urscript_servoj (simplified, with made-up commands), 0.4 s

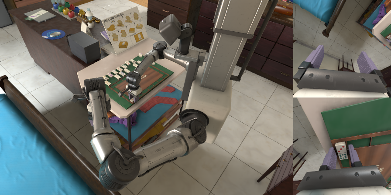R joints 80 36 -93 117 79 -85 14, 436 -116 29, 0 0 -100, 92 -39 0, 36. L joints 125 57 -103 113 114 -98 56, 438 281 303, 0 0 -100, 0 -100 0, 94. Torso joints 234. Base. Camera 90 761 1010, 20 -67 -72, -95 -31 3
right: servoj([1.3969, 0.6338, -1.6309, 2.0350, 1.3716, -1.4891, 0.2427])
right: rq_move(158)
left: servoj([2.1877, 0.9870, -1.8052, 1.9700, 1.9896, -1.7056, 0.9711])
left: rq_move(0)
set_torso([0.234])
set_base([0.000, 0.000, 0.0000])

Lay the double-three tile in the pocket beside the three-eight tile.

right: servoj([1.4168, 0.6381, -1.6151, 2.0415, 1.3980, -1.5067, 0.2407])
set_base([0.000, 0.000, 0.0001])
